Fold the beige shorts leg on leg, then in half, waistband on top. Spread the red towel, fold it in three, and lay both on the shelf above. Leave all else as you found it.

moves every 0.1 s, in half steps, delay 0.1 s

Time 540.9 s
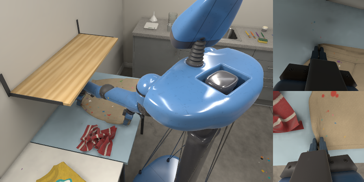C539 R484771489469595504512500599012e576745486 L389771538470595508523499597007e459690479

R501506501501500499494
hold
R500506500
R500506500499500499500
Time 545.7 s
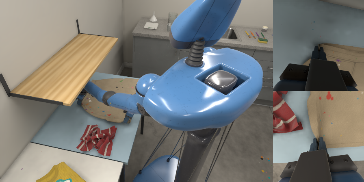C539 R485767491466594500515505599010e578746487 L390769539465594506524502597006e464701477

R513456524489510512500 L509476508496504513490
R511458524490510510500 L509478511495504514500
R509460525489508509500 L509480511493504513500
R509460528488508510500 L507480510493504513500
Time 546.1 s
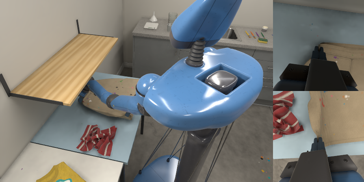C539 R488757496457590495521515597003e580746489 L393764540456590504526508596005e469707476

R508460529486510512500 L507480513493506513500
R511460529488510510500 L509480514495506511500
R511460529488510510500 L508482515495506511500
R509462531489510512500 L506484517493506513500
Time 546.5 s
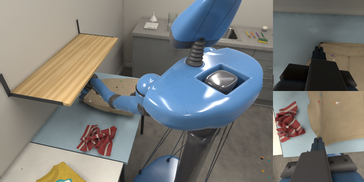C539 R490748503450586490526527593003e580746491 L394759543448585502529515594005e472708478

R509464534489510512500 L506484517493504513500
R510464537488510510500 L506484520493504513500
R510464537488510510500 L506486520493506513500
R508472529490508507500 L505490515496506510500
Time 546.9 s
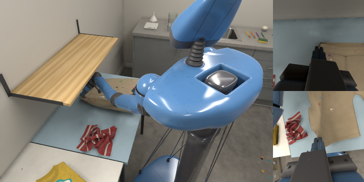C539 R492740511442580486531537588003e581746495 L395756548440580500531523592005e475707481

R506482520495506506500 L502492510496504507500
R503490508 L500496506
hold
hold
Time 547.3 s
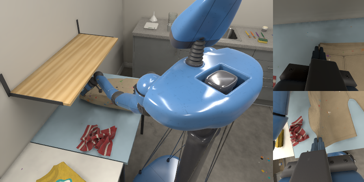C539 R493736515438577485532542585003e581746497 L396755550437577499532527591005e476706483

R500500500
R500500500
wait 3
B501498501
B505491503
B510482506
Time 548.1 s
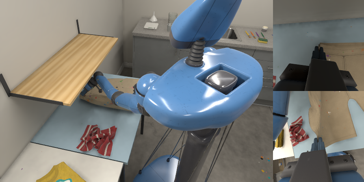C539 R493736515438577485532542585003e581746497 L396755550437577500532527591005e477706483

B515473508
B519466510
B523459512
R501500501499500501500 B526454514
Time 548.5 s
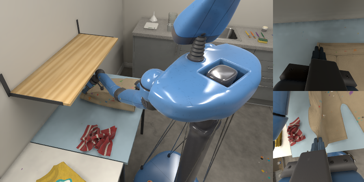C539 R496736526439577484530542586003e584746509 L398755559437577498529527592005e480706492

B529450516
B531446517
R500500503 B532444518
B533442518
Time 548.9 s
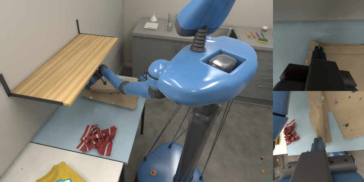C539 R501736547439577480525542587003e590746533 L402755575437577495525527593005e486706512

B533442518
B532443518
B531446517
B529450516
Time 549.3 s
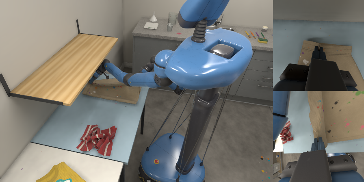C539 R506736571441577477520542588003e595746562 L405755593437577491519527594005e493706534

B526454514
B523459513
L500498497501500501500 B519466511
B515474508
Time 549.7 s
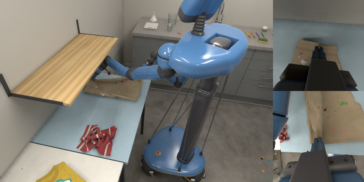C539 R508736590442577474517542589003e597746585 L406755607438577488515527595005e497706553

B510481505
B506489503
hold
hold
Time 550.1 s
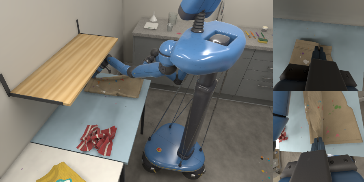C539 R509736597442577473515542589003e598746595 L407755612438577487514527595005e499706561

hold
hold
hold
hold
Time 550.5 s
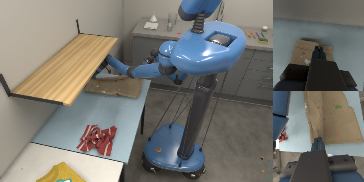C539 R508736596442577474515542589003e598746595 L406755611438577488514526595005e499706561

hold
hold
hold
hold
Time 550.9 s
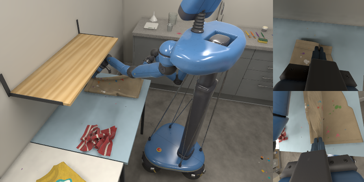C539 R508736596442577474515542589003e598746595 L407755612438577488514526595005e499706561

hold
hold
hold
R503506508499500499500 L501502501
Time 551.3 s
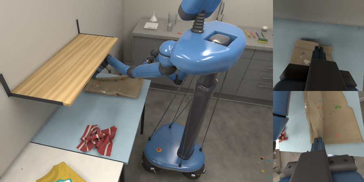C539 R508736596442577474515542589003e598746595 L406755612438577488514526595005e499706561

R509514520497498497500 L503504503501500499500
R512522531496498496500 L503508506503500497500
R515528539493498496500 L504512507503500494500
R515532539493498496500 L504514507503500494500
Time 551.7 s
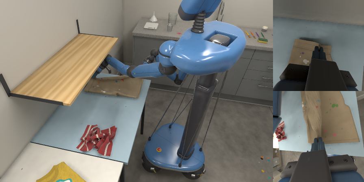C539 R510740601444578471515544588003e600746596 L407756613439578489514525596005e498706562

R515534536494498495500 L503512506504502496500
R514536535494498495500 L504512504504502496500
R515538534494498495500 L504514504
R514538532494498495500 L503516506503500497500
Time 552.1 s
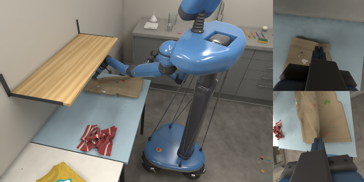C539 R513748610448578466516548586003e603747598 L408760614442581491516522596005e498705562

R512540531493498493500 L503516506503502494500
R511542527491498492500 L503516503503504494500
R511542524491498492500 L503518503503504497500
R511544524493498493500 L503520503503504497500
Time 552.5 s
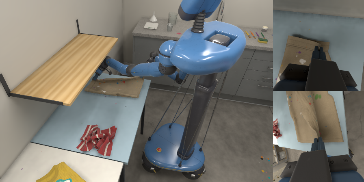C539 R516758616453578460517553583003e604747600 L409763615445583494519520596005e497703562

R511546524493498493500 L501518501503504497500
R509538517493498493500 L501514501503502497500
R506526511494498495500 L501512501501502499500
R503514506
